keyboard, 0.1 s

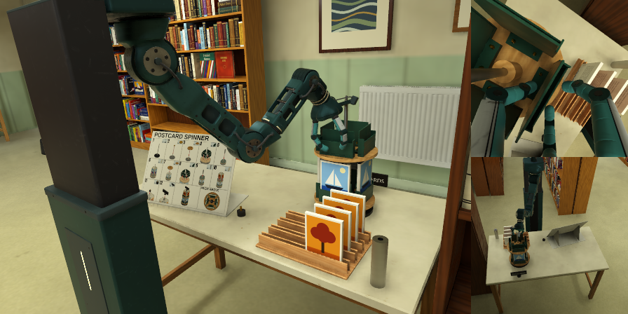R 297 349 1072, 25 96 -9, -60 8 -80, 48, tips 0 -33 152, 28 16 152, -28 16 152. Base. Camera 1333, -3 32 95, 100 8 0

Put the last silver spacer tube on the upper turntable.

> r1 thumb 0 1 0
